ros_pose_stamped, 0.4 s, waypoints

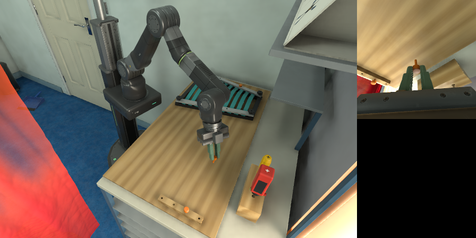R 752 -90 107, 33 -12 -94, 35 94 0, 15. Base. Camera 1010 -538 745, -53 52 -67, 69 72 1
pose: {position: {x: 0.7515, y: -0.0896, z: 0.1069}, orientation: {x: 0.177, y: 0.968, z: -0.032, w: 0.176}}
gripper: {position: 0.0151}
base: {forward: 0.0000, left: 0.0000, turn_left: 0.000}

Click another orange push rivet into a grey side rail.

pose: {position: {x: 0.6807, y: 0.0432, z: 0.1066}, orientation: {x: 0.078, y: 0.981, z: -0.013, w: 0.176}}
gripper: {position: 0.0000}
base: {forward: 0.0000, left: -0.0001, turn_left: 0.000}
